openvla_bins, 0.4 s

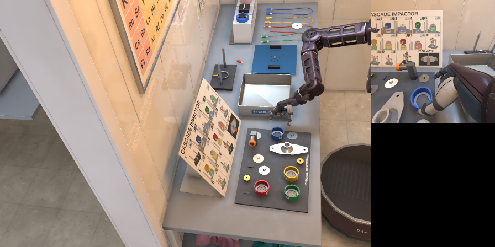R 411 -14 1732, -23 95 22, -84 -30 45, 49, tips 13 -2 104, 12 81 106, 5 37 62, -8 34 55, -18 33 50. Base. Camera 2142, -15 -67 -73

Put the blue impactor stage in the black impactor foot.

128 132 129 128 128 128 154 128 128 128 128 128 128 128 128 128 128 128 128 128 128 128 128 128 128
